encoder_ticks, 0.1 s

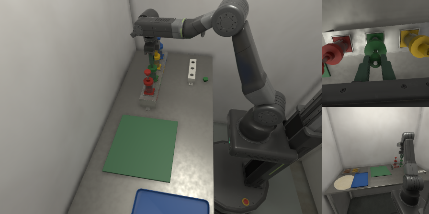R joints 16 44 55 0 81 -16, 628 -237 207, 0 0 -100, 0 -100 0, 20. Torso joints 466. Base. Camera 433 556 824, 12 -61 -78, -99 -17 -2
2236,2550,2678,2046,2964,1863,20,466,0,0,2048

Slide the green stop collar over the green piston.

2235,2561,2698,2046,2933,1863,0,466,0,0,2048
